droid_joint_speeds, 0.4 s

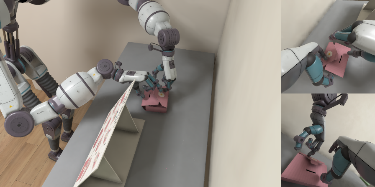R joints 43 25 -46 112 -28 -63 61, 747 -43 107, 62 -2 -79, 79 -3 62, 63, tips 20 -2 150, 22 108 154, 8 54 93. L joints 95 31 -88 79 84 -67 17, 759 58 84, -43 8 -90, -74 54 40, 39, tips 22 -17 145, 22 -98 146, 8 -55 93. Torso joints 499. Base. Camera 956 -832 886, -23 68 -69, 95 30 -2

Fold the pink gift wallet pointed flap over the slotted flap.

[0.06, 0.05, -0.01, 0.06, 0.62, -0.14, -0.30, 0.51, 0.004, 0.005, 0.003, 0.000, 0.000, 0.000, 0.000, 0.000, 0.000, 0.00, 0.00, 0.00, 0.00, 0.00, 0.00, 0.00, 0.67, 0.000, 0.000, 0.000, 0.000, -0.002, 0.002, 0.000, 0.000, 0.000, 0.000, 0.000, 0.000, 0.000]
